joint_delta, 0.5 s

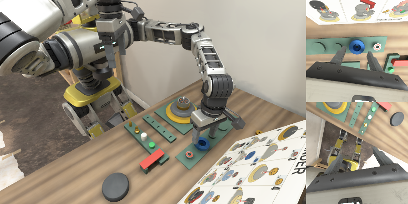R joints 118 24 -69 121 -51 102 -103, 230 -52 1072, 0 0 -100, 50 -87 0, 92. L joints 94 5 -104 57 101 -81 -155, 542 22 839, 0 0 -100, -43 -90 0, 64. Torso joints 318. Base. Camera 639 -371 1289, -50 60 -63, 78 63 -1

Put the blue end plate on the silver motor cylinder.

L481499495496486518500500 B500500500
